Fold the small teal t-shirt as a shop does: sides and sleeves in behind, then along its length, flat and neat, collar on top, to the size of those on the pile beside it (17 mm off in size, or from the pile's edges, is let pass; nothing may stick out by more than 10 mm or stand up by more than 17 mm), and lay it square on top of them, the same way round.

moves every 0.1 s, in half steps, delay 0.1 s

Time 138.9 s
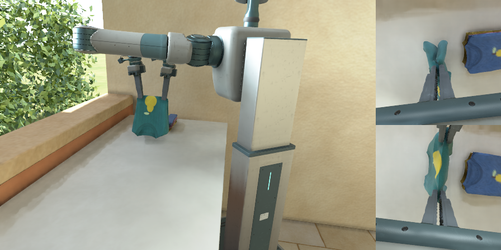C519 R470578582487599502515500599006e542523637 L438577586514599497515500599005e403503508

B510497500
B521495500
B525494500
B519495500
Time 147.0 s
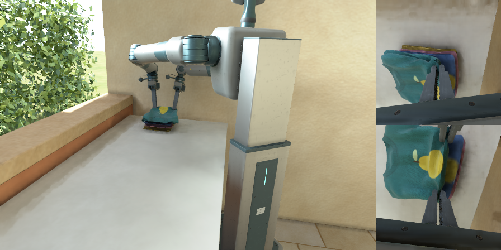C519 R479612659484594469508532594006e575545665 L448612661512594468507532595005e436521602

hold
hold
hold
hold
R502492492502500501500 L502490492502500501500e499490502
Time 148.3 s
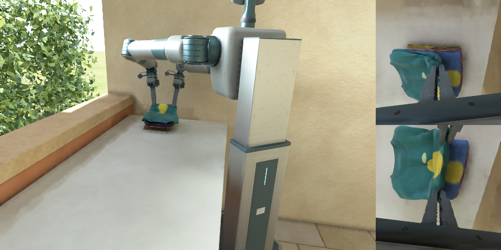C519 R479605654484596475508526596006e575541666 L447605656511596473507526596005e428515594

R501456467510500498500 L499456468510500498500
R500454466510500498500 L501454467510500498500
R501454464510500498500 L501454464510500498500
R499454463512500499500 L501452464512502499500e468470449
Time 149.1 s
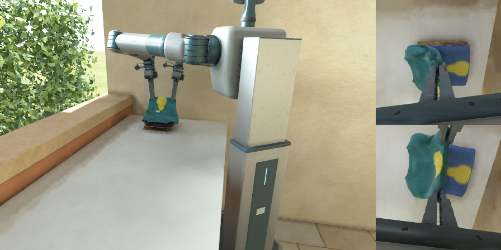C519 R478591642485598487509514599006e572532667 L446591645512598485509514599005e415505576

R500454453513500498500 L502452454513502498500
R501454451512500499500 L501456451510502498500
R500460448512500499500 L501458451510502498500
R501462446509502500500 L501462446507502499500
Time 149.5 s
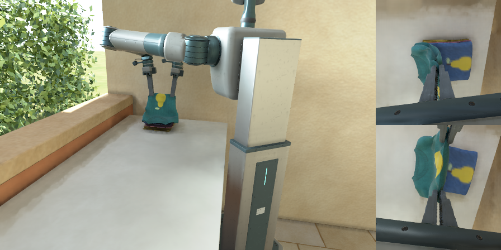C519 R477584635486599494509507599006e568528666 L446584638513599492509507599005e410501565

R501464442509502500500 L499464445507502499500
R500468439507502499500 L498468443507502499500
R498472438507502499500 L499472441
R498476438 L499476441505502498500
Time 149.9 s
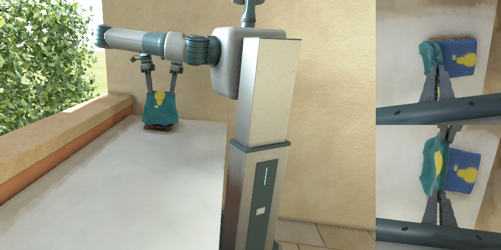C519 R477579626486599499510502599006e563523664 L445579629513599497510502599005e406500554

R498482438503502499500 L499482441
R498488438 L499488441
R497492440 L499492441500502500500e491500448
R497494440500502500500 L497494440e493498449
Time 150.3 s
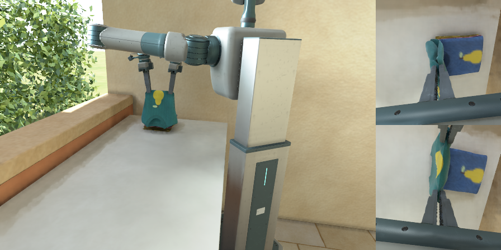C519 R476576616486599501511501599006e557521660 L444576620514599499511500599005e403500543

R497496440 L496494442
R497496440 L497494444500502500500
R497498444502502501500 L496496446
R496498446 L497498449
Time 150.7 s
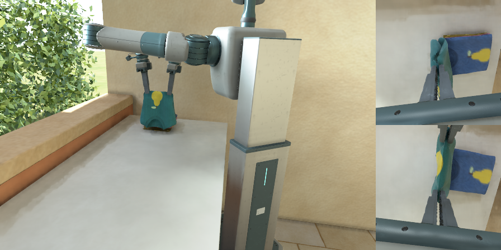C519 R475576606486599501512501599006e552521657 L443576610514599499512500599005e402500534

R496498451 L496498451500502500500
R495498453500502500500 L495500453
R496500455 L496500455
R495502457 L496500460498502499500
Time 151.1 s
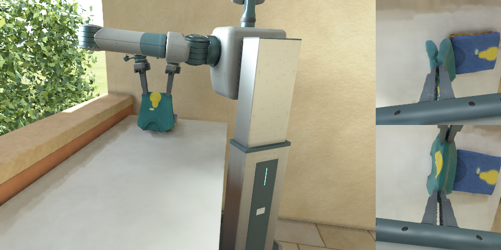C519 R474576598486599502513500599006e547521653 L442576603514599499513500599005e401501526

R496502460 L497500462
R496502464 L498502465
R499500468 L498502470500502500500
R500500478500502500500 L500500478
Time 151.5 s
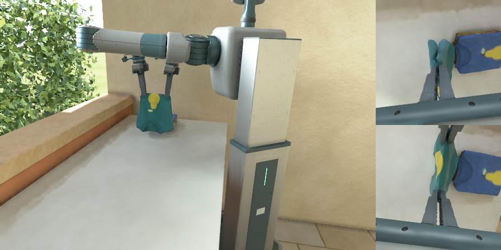C519 R472577592486599502514500599006e543521649 L441577597514599498514500599005e401503520

hold
hold
hold
hold
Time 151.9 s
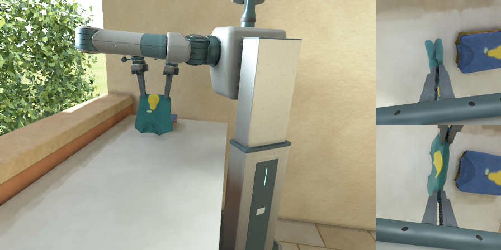C519 R472577590486599502514500599006e542521648 L441577595514599498514500599005e401503517

L503498499 B498501500
B489506500
B476513500
L502496492502500501500 B463521500
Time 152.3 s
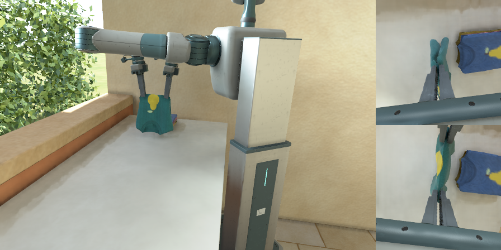C519 R472577588486599501514501599006e542521646 L441577593514599497514501599005e401503515

B454526501
B449529501
L503498499 B450528501
B456525501
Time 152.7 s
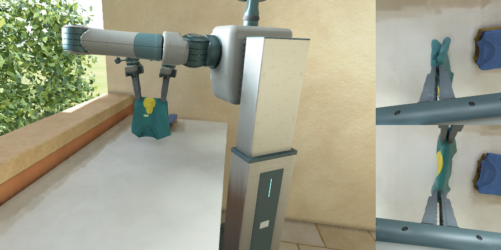C519 R470576563486599502514500599006e539521625 L438577568514599499514499599005e400503494

B466519501
B478512500
hold
hold
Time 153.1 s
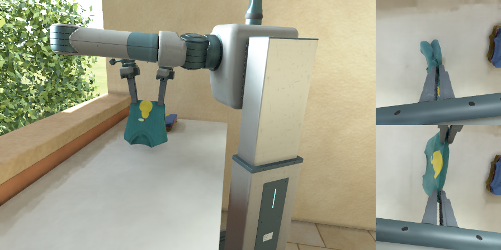C519 R468577550487599502514500599006e538521609 L437577554514599498514500599005e398503478

hold
hold
hold
hold
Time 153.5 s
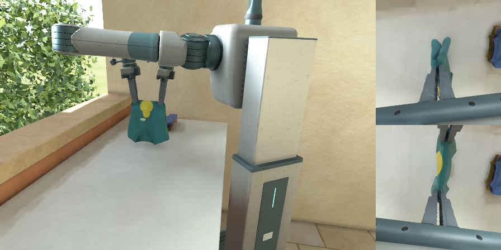C519 R469577551486599501514501599006e538521608 L437577556514599498514500599005e398503478

hold
hold
hold
hold
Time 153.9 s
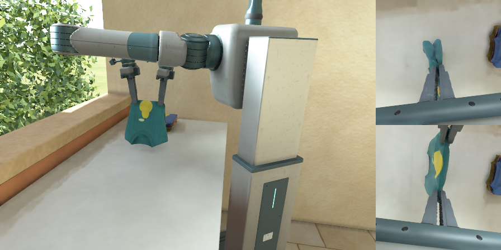C519 R468577550486599502514500599006e538521608 L437577555514599498514500599005e398503477

hold
hold
hold
hold
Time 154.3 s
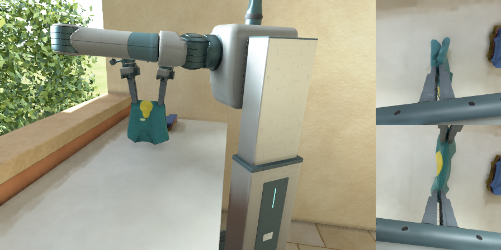C519 R468577550486599502514500599006e538521608 L437577555514599498514500599005e398503477

hold
hold
hold
hold
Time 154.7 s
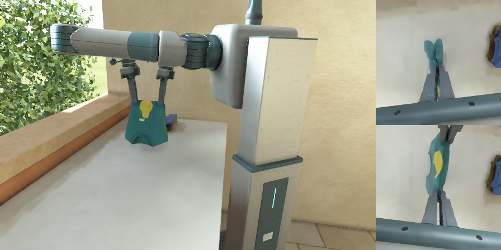C519 R468577550486599502514500599006e538521608 L437577555514599498514500599005e398503477

hold
hold
hold
hold
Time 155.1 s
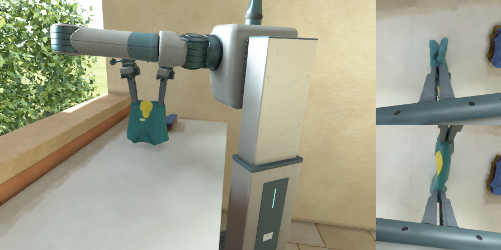C519 R468577550486599502514500599006e538521608 L437577555514599498514500599005e398503477

hold
hold
hold
hold
